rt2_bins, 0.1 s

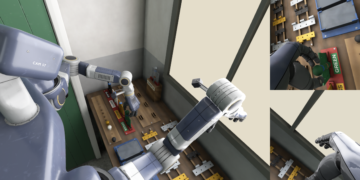R 581 -198 1259, 0 0 -100, 100 0 0, 96, tips 15 -12 123, 21 106 124, 4 106 125, -13 107 122, -28 104 102. L 441 238 991, -11 39 -91, -24 88 41, 31, tips 15 -24 125, 24 -70 126, 6 -70 125, -10 -42 61, -22 -40 55. Base. Camera 111 -338 1749, 42 63 -66, 83 -55 0

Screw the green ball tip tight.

0 128 128 128 128 128 128 0 128 128 128 128 128 128 128 128 128 128 128 128 128 128 128 129 128 129 128 129 171 172 128 128 128 128 128 128 128 128 128 128 128 128 128 128 128 128 128 128
